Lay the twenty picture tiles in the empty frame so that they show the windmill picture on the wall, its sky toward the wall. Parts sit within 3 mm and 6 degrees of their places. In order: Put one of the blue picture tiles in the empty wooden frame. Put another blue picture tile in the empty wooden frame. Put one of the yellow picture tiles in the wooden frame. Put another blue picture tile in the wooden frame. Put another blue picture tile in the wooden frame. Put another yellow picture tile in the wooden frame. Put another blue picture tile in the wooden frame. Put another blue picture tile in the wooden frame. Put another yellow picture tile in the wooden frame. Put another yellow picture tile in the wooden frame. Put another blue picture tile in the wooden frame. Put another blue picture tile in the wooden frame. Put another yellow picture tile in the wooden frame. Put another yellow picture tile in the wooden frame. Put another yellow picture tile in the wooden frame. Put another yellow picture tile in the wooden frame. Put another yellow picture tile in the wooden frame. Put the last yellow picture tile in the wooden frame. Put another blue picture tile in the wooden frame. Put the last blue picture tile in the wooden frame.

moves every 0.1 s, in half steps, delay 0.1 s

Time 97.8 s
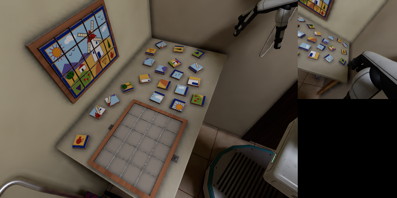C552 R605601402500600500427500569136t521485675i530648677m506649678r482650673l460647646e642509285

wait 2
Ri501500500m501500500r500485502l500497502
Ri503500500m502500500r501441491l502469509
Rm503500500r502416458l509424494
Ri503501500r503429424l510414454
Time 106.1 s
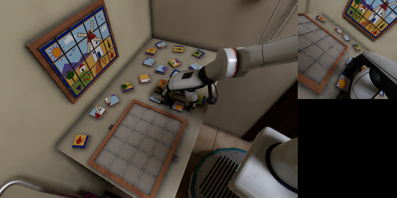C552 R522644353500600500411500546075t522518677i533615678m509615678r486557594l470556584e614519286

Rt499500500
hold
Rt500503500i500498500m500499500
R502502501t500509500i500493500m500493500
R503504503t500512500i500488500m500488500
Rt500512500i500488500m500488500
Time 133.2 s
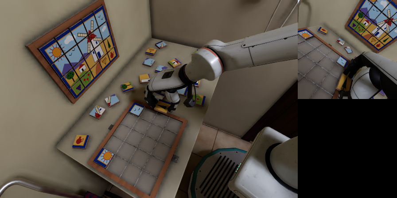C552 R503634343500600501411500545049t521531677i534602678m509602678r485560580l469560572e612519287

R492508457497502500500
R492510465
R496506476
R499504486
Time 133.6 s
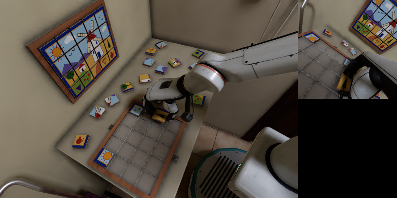C552 R501636334500600500412500547049t521531677i534602678m509602678r485560580l469560572e613519287

hold
R501500498500502500500
hold
hold
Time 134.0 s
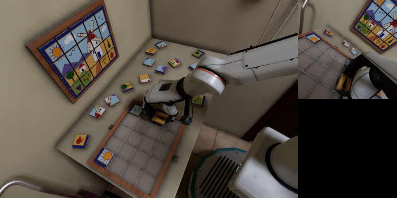C552 R501636333500600500412500547049t521531677i534602678m509602678r485560580l469560572e613519287

R500512500
R498524499500500497500t500513498i499494499m500494499
R498524499t500504500i500498500m500498500
R500514500t500499500i500501500m500501500
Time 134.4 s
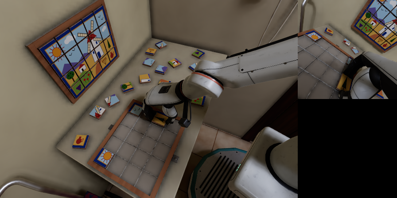C552 R501640333502600500412502548050t521531677i533602678m509602678r485560580l469560572e611519288

R504506501t500499500i500501500
Rt500499500i500502500m500502500
R502500501t500498500i500502500m500502500
Rt500497500i500503500m500503500
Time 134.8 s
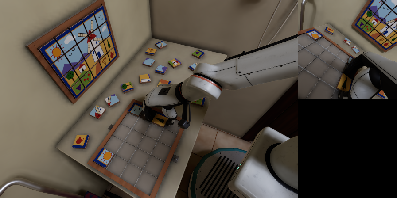C552 R501641333502600500412501548054t521529677i534604678m509605678r485560580l469560572e610519288

hold
Ri500501500m500501500r500497504l500500503
Rr500497509l501497507
Rr501497509l501495506
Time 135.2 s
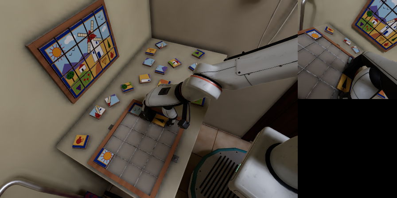C552 R501641333502600500412501548059t521526677i534606678m509607678r486558582l468560574e610519288

Rr500500504l501497506
R503500503r500500503l500500504
Rr500500503l500501504
hold
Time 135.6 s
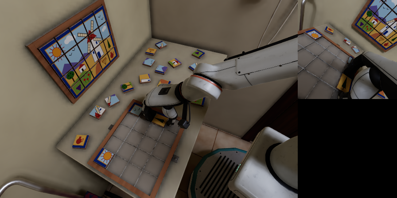C552 R501642333502600500412501548059t521526677i534606678m509607678r486557590l469556582e610519288

Rr500500503l501500502
Rl501499501
R502486501t500496500i500504500m500504500r500500502l501499501
R503468500
R506460508500502503500
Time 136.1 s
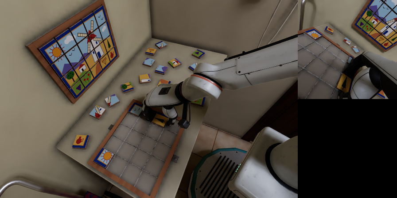C552 R501641333502600500412502548059t521526677i534606678m509607678r486557593l470556584e610519288

R515470520500504503500
R526482540502506501500
R538490560500510500500
R548494576500512500500
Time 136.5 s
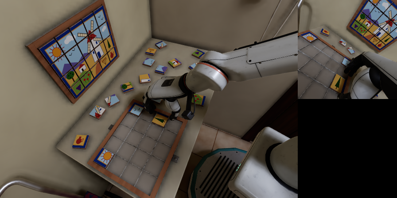C552 R504634338500600501413500550066t521523677i534610678m509611678r486557594l470555585e615519286

R555498587501514498500
R558498593501514498500
R557498594501514498500
R558500593501516498500
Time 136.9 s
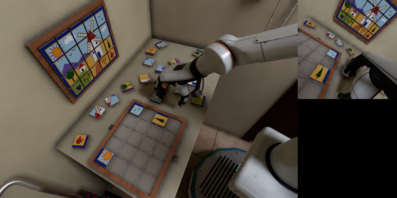C552 R515634355500600500419500558067t521523677i534610678m509611678r486557594l470555585e616519285

R561500595501516498500
R561500595503516500500
R560500594504514498500
R560502594503514497500
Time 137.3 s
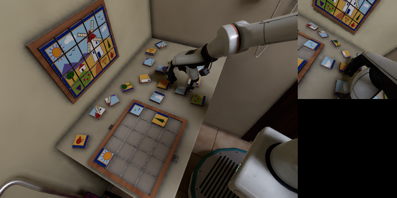C552 R528633375499600499426500567067t521523677i534610678m509611678r486557594l470555585e613519287

R559500595501516498500
R560500594501516498500
R560500594503516497500
R553508583503514497500
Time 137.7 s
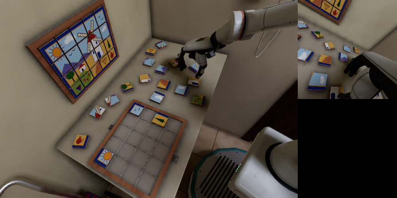C552 R541633395499600499434500575067t521523677i534610678m509611678r486557594l470555585e609519295

R545520571503512500500
R535526552503508500500
R523520532503506497500
R512512517
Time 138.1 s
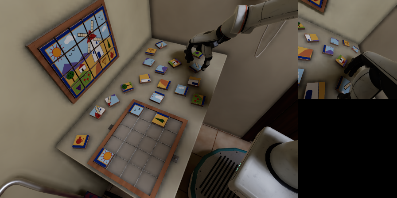C552 R551637411499600499440500580067t521523677i534610678m509611678r486557594l470555585e606521304

hold
hold
hold
R501500498502500501500
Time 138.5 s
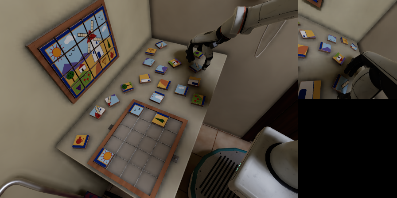C552 R553639413500600500442501581067t521523677i534610678m509611678r486557594l470555585e606521306

R501502498
R497514497500498500500
R494526498500496500500t500505500i500497500m500497500
R497528497t500507500i500491500m500491500
